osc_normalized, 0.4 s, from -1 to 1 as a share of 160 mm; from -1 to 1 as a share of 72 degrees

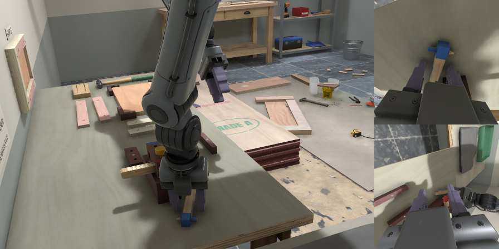R 103 -47 180, -2 70 -71, -2 71 70, 46. L 275 184 18, -11 -23 -97, 92 -40 -1, 46. Base. Camera 445 822 482, -25 -89 -38, -96 29 -6

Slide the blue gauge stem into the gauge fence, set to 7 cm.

[0.000, 0.000, 0.000, 0.000, 0.000, 0.000, 0.03, 0.000, 0.000, 0.000, 0.000, 0.000, 0.000, 0.83, 0.000, 0.000, 0.000]
